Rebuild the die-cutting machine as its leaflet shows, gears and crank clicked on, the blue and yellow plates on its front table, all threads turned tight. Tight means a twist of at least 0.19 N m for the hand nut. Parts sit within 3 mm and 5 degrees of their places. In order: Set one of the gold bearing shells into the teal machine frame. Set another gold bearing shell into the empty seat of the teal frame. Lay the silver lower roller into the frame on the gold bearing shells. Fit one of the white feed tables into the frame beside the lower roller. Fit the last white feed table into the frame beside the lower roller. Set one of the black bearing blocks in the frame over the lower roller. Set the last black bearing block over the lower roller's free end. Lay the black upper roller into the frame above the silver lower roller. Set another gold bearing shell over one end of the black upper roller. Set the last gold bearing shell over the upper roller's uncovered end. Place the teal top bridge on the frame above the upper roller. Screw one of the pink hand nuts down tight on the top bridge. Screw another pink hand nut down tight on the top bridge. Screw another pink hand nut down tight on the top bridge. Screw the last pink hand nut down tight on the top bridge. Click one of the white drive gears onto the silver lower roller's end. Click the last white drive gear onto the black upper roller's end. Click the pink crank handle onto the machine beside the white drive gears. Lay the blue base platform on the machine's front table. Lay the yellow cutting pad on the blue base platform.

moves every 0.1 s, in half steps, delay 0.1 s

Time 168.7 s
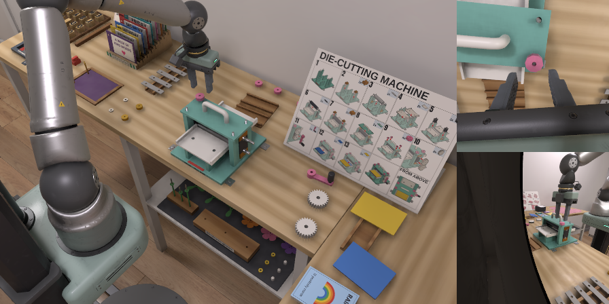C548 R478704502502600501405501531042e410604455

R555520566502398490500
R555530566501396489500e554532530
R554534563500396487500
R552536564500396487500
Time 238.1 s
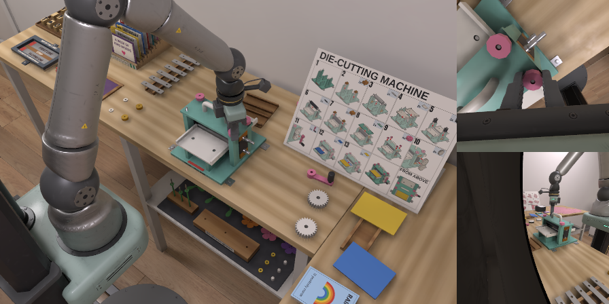C548 R498712458500600500527500404024e445590422

R503500499500592500500
R503500499500608500500
R503500499500608500500
R503500499500608500500
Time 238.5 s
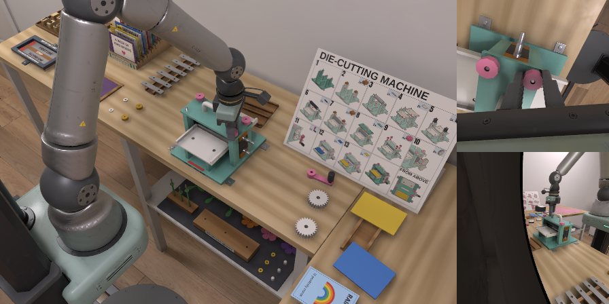C548 R498712458500600500454500411024e442590425

R503500499500608500500
R503500499500610500500
R503500499500610500500
R501500498500608500500
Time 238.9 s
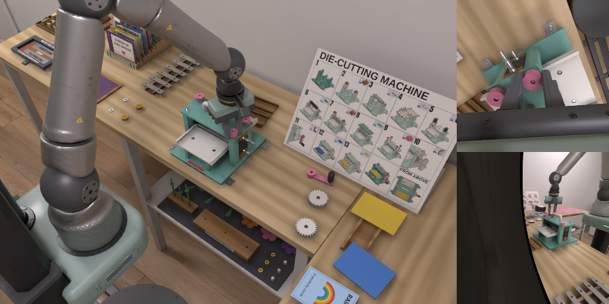C548 R498712458500600500404500473024e438591430

R500500500500486500500
hold
hold
hold
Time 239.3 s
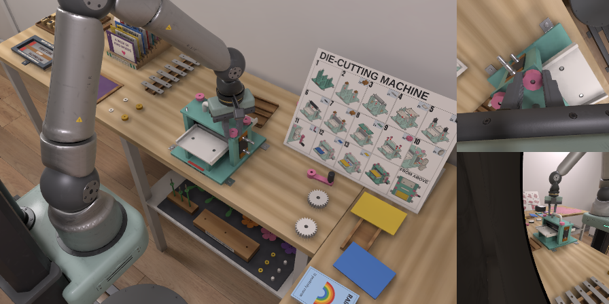C548 R498712458500600500405500468024e439591430

hold
R500500500500522500500
R500500500500544500500
R500500500500554500500
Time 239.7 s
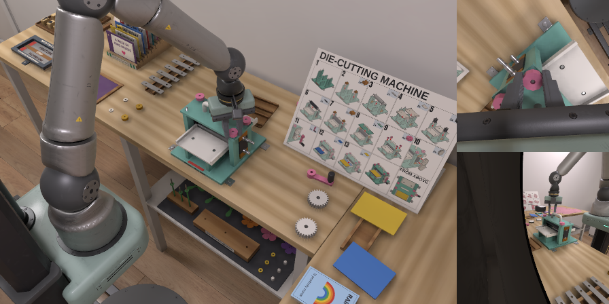C548 R498712458500600500402500482024e438591431

R500500500500558500500
R500500500500558500500
R502500501500558500500
R502500501500558500500
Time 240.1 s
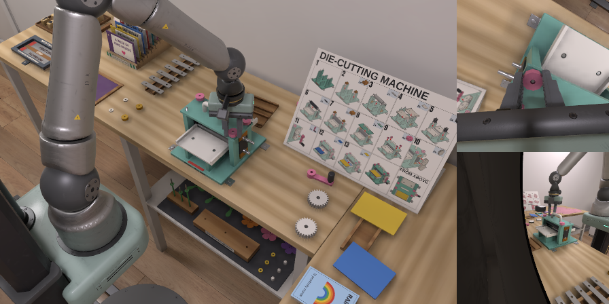C548 R498712458500600500403500523024e436592434

R502500501500558500500
R500500500500558500500
R501500498498554499500
R501500498498534499500
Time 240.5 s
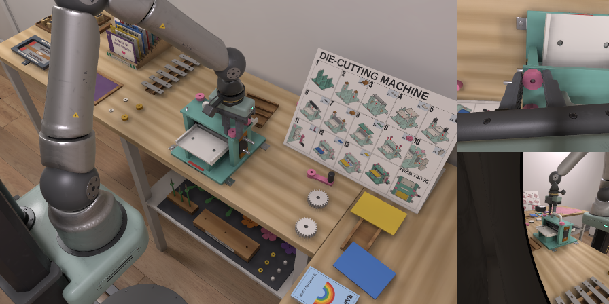C548 R498712458500600500420500560026e434593437

R502500501500514500510
hold
hold
hold
R498474499
